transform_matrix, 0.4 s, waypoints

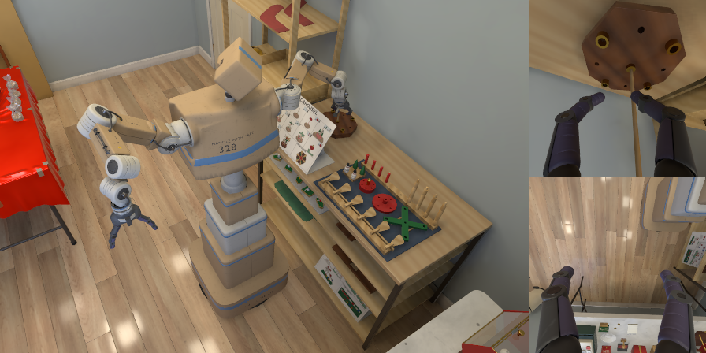R 287 -520 345, 0 0 -100, 0 100 0, 126, tips 0 -74 146, 0 74 147. L -104 752 141, -25 49 -84, -85 -52 -5, 38, tips 0 27 146, 0 -27 147. Base. Camera 1149 -550 1417, -59 37 -72, 52 85 2
right matrix: -1.000 0.000 -0.001 0.287 0.000 1.000 0.000 -0.520 0.001 0.000 -1.000 0.345; gripper: 0.126; thumb: 0.000 -0.074 0.146; index: 0.000 0.074 0.147
left matrix: 0.460 -0.853 -0.246 -0.104 -0.704 -0.519 0.485 0.752 -0.542 -0.050 -0.839 0.141; gripper: 0.038; thumb: 0.000 0.027 0.146; index: 0.000 -0.027 0.147
base: 0.000 0.000 0.000

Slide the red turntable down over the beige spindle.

right matrix: -1.000 0.000 -0.002 0.287 0.000 1.000 0.000 -0.520 0.002 0.000 -1.000 0.345
left matrix: 0.080 -0.997 -0.010 0.004 -0.830 -0.072 0.553 0.743 -0.552 -0.036 -0.833 0.148
base: 0.000 0.000 0.001
